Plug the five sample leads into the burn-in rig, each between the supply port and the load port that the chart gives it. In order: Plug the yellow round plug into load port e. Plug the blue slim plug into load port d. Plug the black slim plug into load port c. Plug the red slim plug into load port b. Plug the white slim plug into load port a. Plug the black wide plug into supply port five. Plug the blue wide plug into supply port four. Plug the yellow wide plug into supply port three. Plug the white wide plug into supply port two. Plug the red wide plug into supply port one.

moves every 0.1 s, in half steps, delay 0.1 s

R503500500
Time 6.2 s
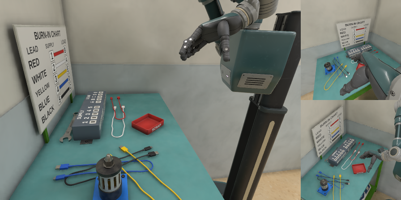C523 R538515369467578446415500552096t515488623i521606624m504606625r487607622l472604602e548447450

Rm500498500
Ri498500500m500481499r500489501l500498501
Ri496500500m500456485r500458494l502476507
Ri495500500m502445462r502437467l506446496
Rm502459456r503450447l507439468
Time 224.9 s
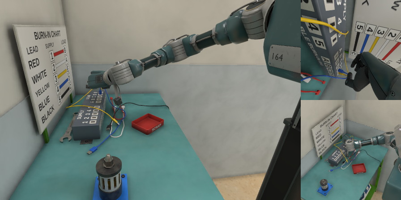C523 R446565442485547587401500483008t518530606i518564608m506543574r490540566l479539559e537522457

hold
Rt500499502i500501502
Rt500493509i498509511
Rt501479517i497525517
Rt500466516i498533513
Rt498468508i500527504
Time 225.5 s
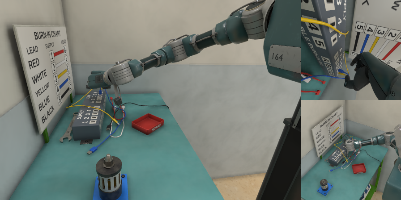C523 R446565442485547587401500483041t519510624i515589626m506543575r490540566l479539559e537522457

Rt497479500i501516498
Rt497490497i500507498
hold
hold
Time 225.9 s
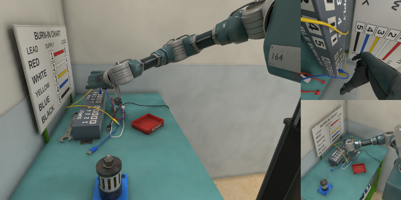C523 R446565442485547587401500483071t515488623i515605624m506543575r490540566l479539559e537522457

hold
hold
R508486499498492496500t500510502i500488502
R517476498498484490500t500515502i500483502
R531472503499474486500t500514501i500484501
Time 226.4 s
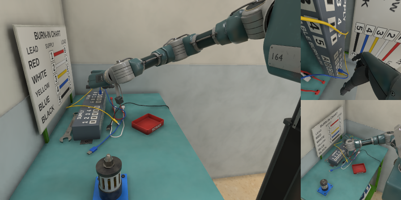C523 R447563442482548586403503478059t515495624i515594625m506543575r490540566l479539559e539519460

R546478504500470482500i500488500
R560484506501468480500i500489500
R567488504501466480500t500502498i500488500
R573490506501464480500t500508500i500488500
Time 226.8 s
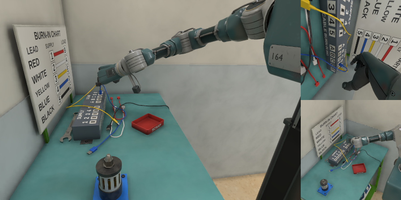C523 R458560443470551581412517456042t515504624i515579626m506543575r490540566l479539559e549511472

R577490507501464483500t500513500i500488500
R584494508502464486500t500512500i500495500
R587496508502464486500t500510500i500494500
R592498509500464487500t500510500
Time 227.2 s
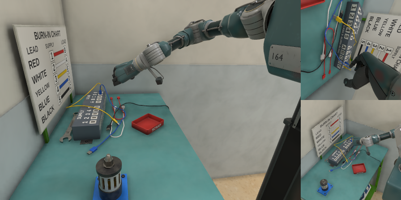C523 R474559444456554571429527435023t515518624i515569626m506543575r490540566l479539559e566498482

R595498511498464490500t500510500
R598498511496462492500t500502500i500495499m500500499
R596498513495462493500t501508498i501488497m500500497r500500498l500500499
R593498513491462495500t500503500i499500500m500501500r500500501l500500501e596416497
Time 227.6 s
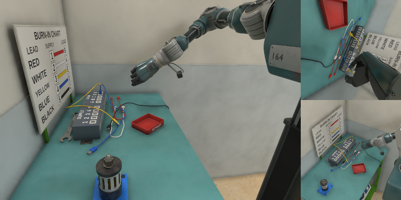C523 R494559446442559556450529418012t515526624i516561625m506543573r490540565l479539559e584480486

R592498514487462497500t501507499i501496499m500501500r500501500l501500500
R589498515484464497500t499500501i499507501m500500502r500500501l500500501
R588500516484464497500
R581504515481464497500i499505501
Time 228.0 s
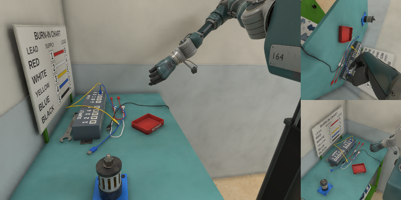C523 R512559448431565533474520406009t515529624i515564625m506544574r490540566l478539560e605468483

R577510514480466496500t500499500
R571520515478468495500
R564528514477468494500
R557540513478468492500
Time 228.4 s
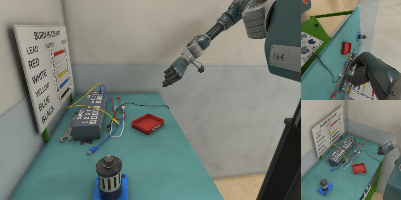C523 R527562450428569505498505400011t515528624i515565625m506544575r490540566l478539560e617469480

R552554512478468492500
R542572512478470489500
R534586510478470489500
R519592505484476492500
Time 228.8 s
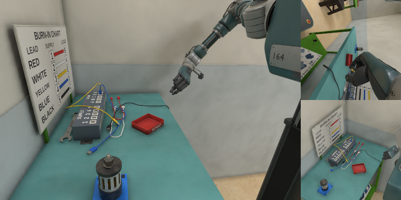C523 R536574451434572481517490402011t515528624i515565625m506544575r490540566l478539560e612474483

R507590504490484494500
R501574498
R500554497e435526503
R501528498501500498500e457510501
